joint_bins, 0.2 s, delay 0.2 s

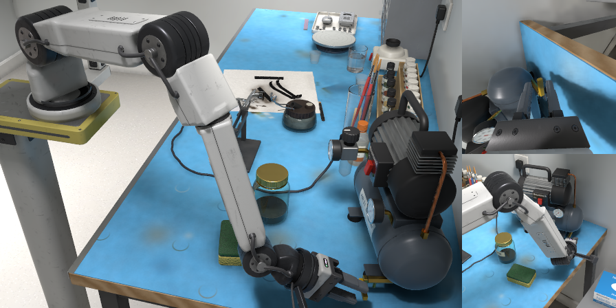R joints 24 74 85 -49 -46 109, 698 -150 46, 86 22 -47, -45 -11 -88, 22. Camera 632 -718 696, -21 80 -57, 97 25 0

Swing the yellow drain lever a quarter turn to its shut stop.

127 129 125 128 130 130 84
